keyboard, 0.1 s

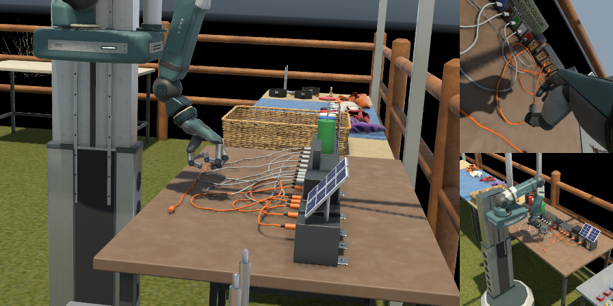R -44 409 1697, -2 99 -15, 99 0 -14, 11, tips 18 29 107, 17 65 108, 6 44 74. Base. Camera 498, 1 21 98, 100 -4 0

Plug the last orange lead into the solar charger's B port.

B 23 0 -0.6
